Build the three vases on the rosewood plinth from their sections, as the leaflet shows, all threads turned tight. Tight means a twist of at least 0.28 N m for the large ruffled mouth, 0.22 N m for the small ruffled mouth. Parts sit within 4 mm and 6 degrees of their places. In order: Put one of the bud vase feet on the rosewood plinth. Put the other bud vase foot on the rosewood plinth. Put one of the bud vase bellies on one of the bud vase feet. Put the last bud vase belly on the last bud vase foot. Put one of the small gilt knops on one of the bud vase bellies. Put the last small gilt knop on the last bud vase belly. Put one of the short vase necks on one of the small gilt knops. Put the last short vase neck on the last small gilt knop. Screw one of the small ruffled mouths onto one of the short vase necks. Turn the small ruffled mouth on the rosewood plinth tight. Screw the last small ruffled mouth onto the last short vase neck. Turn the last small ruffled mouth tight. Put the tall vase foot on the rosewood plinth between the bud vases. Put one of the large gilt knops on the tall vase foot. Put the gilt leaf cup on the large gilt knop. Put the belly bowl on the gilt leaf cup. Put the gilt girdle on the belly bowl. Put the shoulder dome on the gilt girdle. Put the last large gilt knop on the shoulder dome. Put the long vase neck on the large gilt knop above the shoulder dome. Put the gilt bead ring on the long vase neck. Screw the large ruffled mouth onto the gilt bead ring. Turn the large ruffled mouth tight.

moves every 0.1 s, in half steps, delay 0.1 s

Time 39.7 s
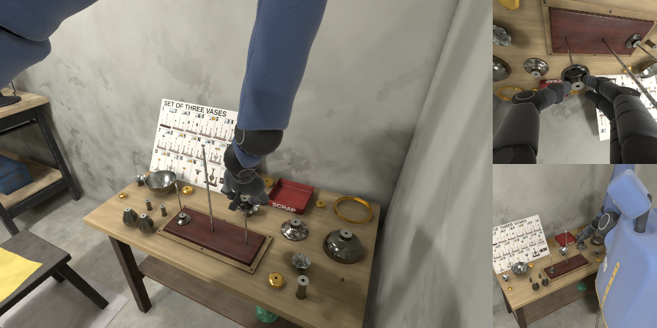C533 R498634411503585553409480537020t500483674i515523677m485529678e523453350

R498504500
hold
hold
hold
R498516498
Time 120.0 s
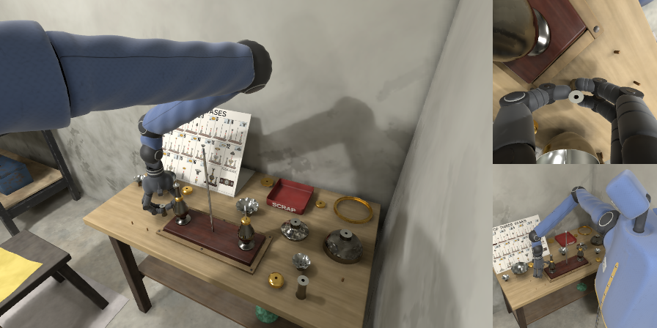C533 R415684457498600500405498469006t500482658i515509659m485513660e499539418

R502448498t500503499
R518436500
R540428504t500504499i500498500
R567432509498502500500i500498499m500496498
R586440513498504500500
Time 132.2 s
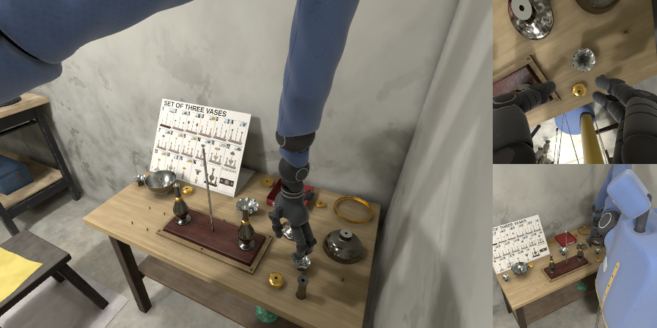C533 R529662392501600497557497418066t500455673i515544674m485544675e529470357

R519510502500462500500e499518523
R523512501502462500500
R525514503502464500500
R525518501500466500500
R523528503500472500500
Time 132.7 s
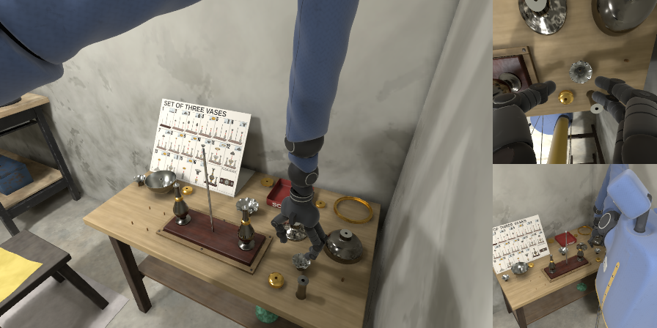C533 R535666393501600498582498442066t500455673i515544674m485544675e528472363

R519536502500478500500
R513532502502488500500
R504522499e505532513
R500508498
R496502499500500498500
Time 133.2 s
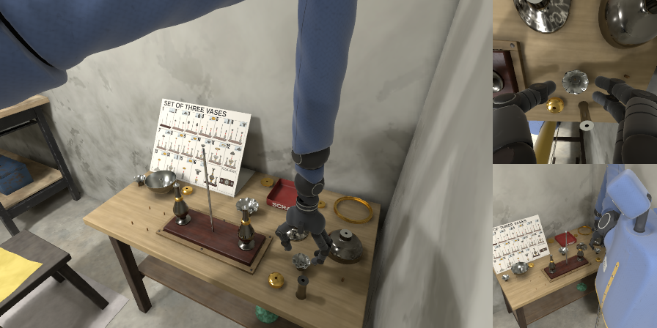C533 R539674393501600498589498454066t500455673i515544674m485544675e528479368

hold
hold
hold
R500514498
R497530496
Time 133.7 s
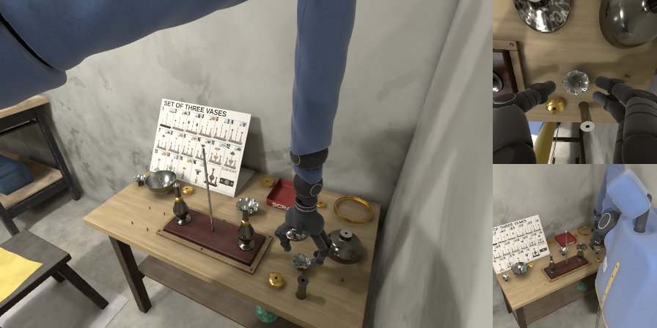C533 R539674393502600498589497454066t500455673i515544674m485544675e528480369

R497542496
R498542498502500500500
R498534498
R498522498
R500508500
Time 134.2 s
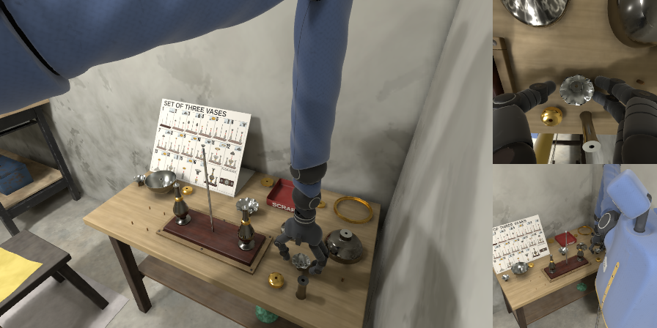C533 R539685393502600498589498454066t500455673i515544674m485544675e528489375

R498502498
hold
hold
hold
R500502500t500505493i500495493m500495493e502514502
R500506500t500505492
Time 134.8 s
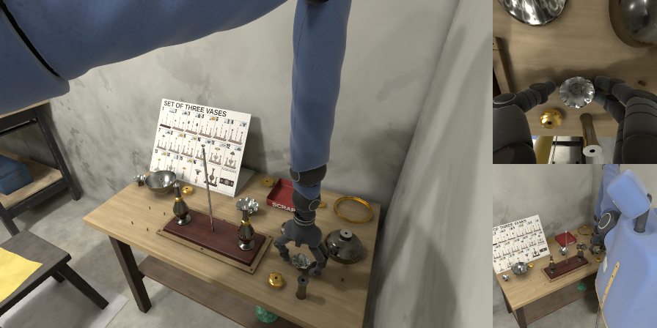C533 R539686393502600499589498454066t500455673i515544674m485544675e527490376

R500508498t500504493i500496493m500496493
R498508498t500502495i500496492m500497492
R498508498i500496492m500496492
R500506498t500501498i500496495m500496494
R500504498t500502497i500496498m500496497
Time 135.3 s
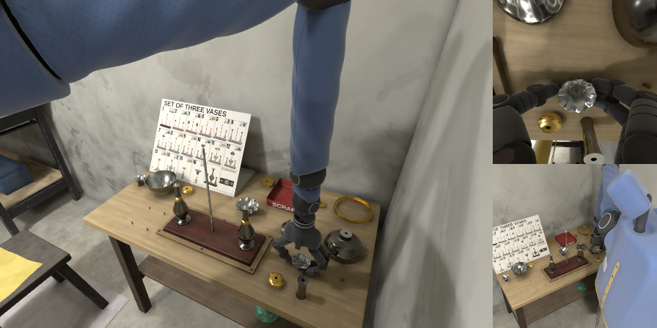C533 R539689393502600499589498454051t500461663i515535661m485535661e528493377

R500502498t500503496i500495500m500496500
R498502500t500503497i500495500m500495500
Rt500504498i500495499m500495500
Rt500504500i500495500m500495500
R500498498i500495500m500495500
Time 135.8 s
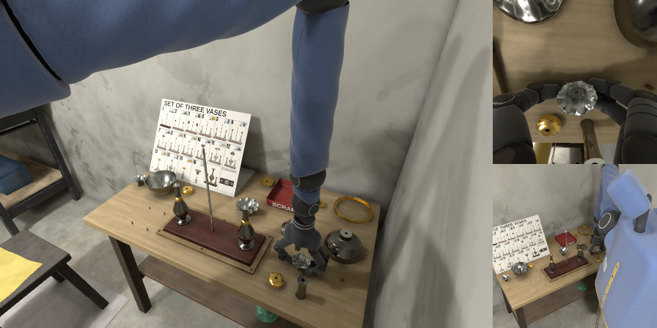C533 R539690393502600499589498454040t500466658i515529660m485529660e527494378

Rt500506500i500495500m500495500
Ri500495500m500495500
Rt500505500i500495500m500495500
Rt500504500i500495500m500495500
Rt500504500i500495500m500495500
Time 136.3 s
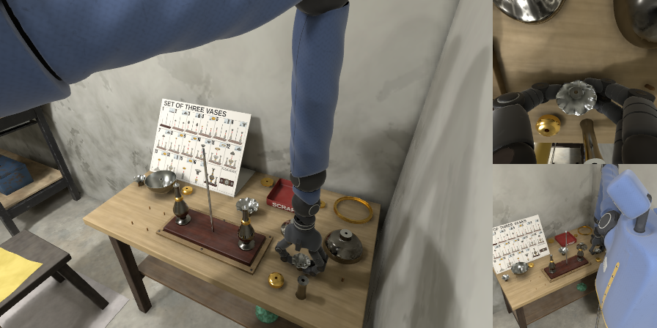C533 R539690393502600499589498454026t500473659i515521660m485521660e527494378

Rt500504500i500495500m500495500
Rt500504500i500495500m500495500
Rt500499500i500495500m500500499
Rt500502499i500499499m500498499
Rt500505497i500498498m500496498
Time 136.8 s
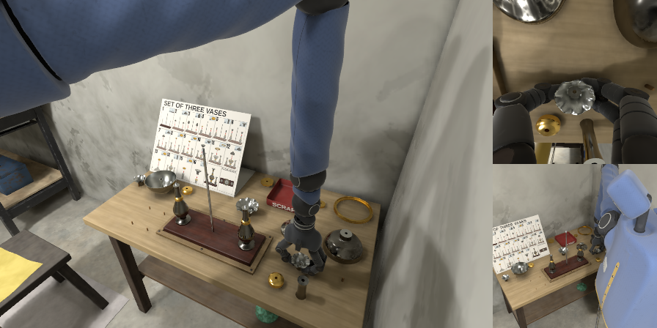C533 R539690393502600499589498454019t500475659i515516661m485518660e527494378

Rt500508496i500497497m500495497
Rt500505497i500497498m500496498
R498494498t500505498i500496498m500495498
R498484498
R498474498
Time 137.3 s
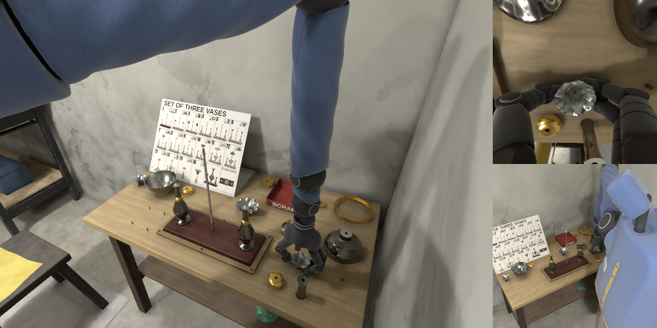C533 R539690393502600499589498454017t500477658i515516659m485517660e527494378

R498458498500498500500t500505498
R490444502500494500500i500495498m500495498
R473432508500484500500t500506498e501452473
R452424514500472500500e498444470
R439420519500466500500m500494498e493442475
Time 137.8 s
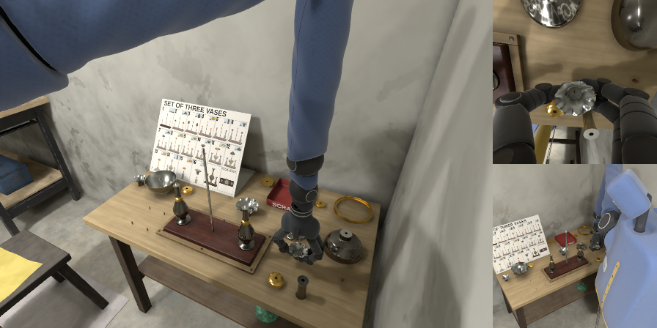C533 R535677394502600499592498462016t500477658i515515659m485517660e528483372

R431420522498462500500t500507498i500495498e488444482
R427420523498462500500i500494498
R427424523500462502500t500507497
R427422523500460502500m500493497
R429422521500462502500e483454487
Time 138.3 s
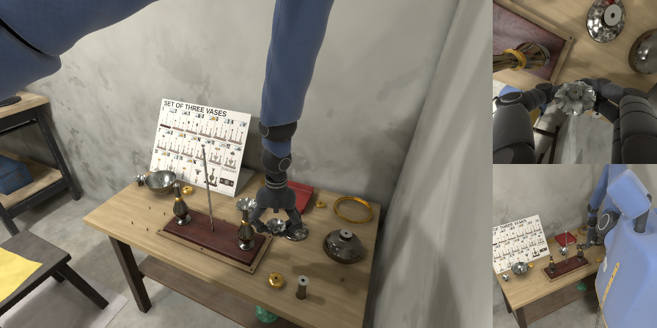C533 R517656400503600500600497496016t500478658i515515660m485517660e524466365

R429424523500464500500e485458485
R435430520500470500500
R444440518498480502500
R458452513498490502500
R471468508
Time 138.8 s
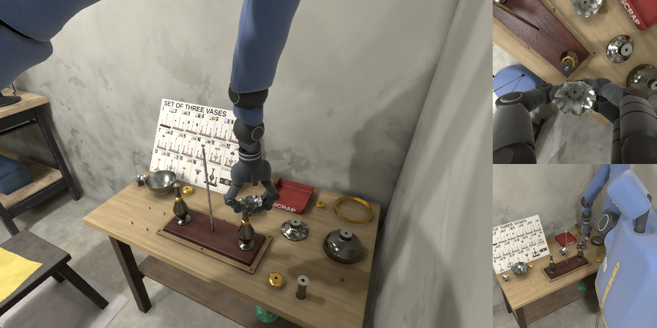C533 R501638405503600501598497522016t500478658i515515660m485517660e519453361

R480480504
R490488502
hold
R498496498
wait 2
R496500509500492498500
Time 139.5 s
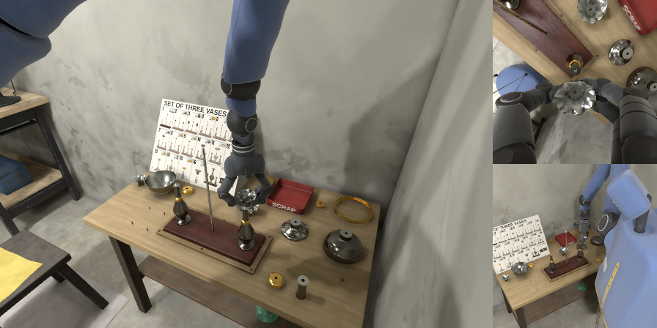C533 R498634406502600500597498523016t500478658i515515660m485517660e518450360

R493504518500482498500
R492508522500476498500
R492510522501476496500
R493512516501480496500
R495512507502486498500
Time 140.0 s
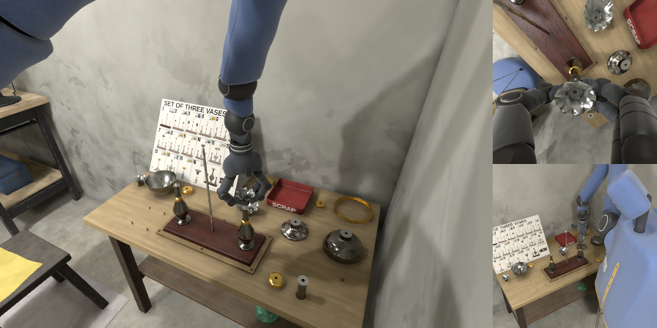C533 R496636411504600501593496537016t500478658i515515660m485517660e517452364

R498510500500492498500
R500508498e508520509
R500508498
R500508498
R498508498
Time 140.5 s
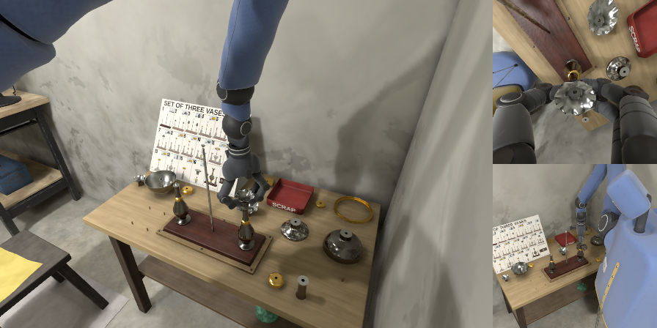C533 R496640412505600501590495544016t500478658i515515660m485517660e518456367

R498508498
R498506498
R498502498
hold
hold
R498500498500540500500
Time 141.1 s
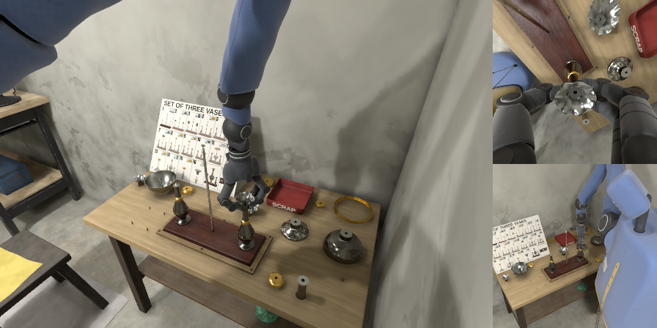C533 R496642412505600501590495544015t500478658i515515660m485517660e519458368

R496500499500578500500
R496498501500596500500e515524495
R496498501500596500500
R496498501500598500500
R496498501500600500500e515524493
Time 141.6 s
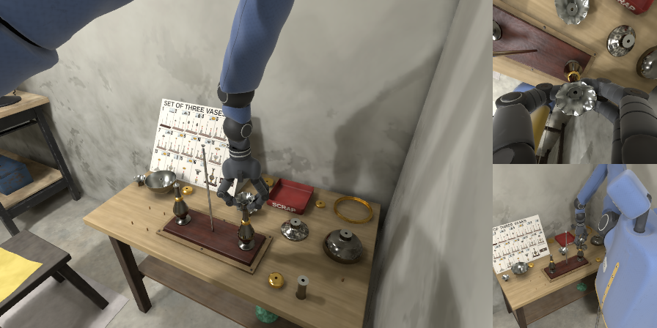C533 R496642412505600498598495483015t500478658i515515660m485517660e521460367

R496498501500600500500
R496498501500600498500t500505499i500493497
R496498501500600498500e514524491
R495498503500602500500
R496498503500600500500
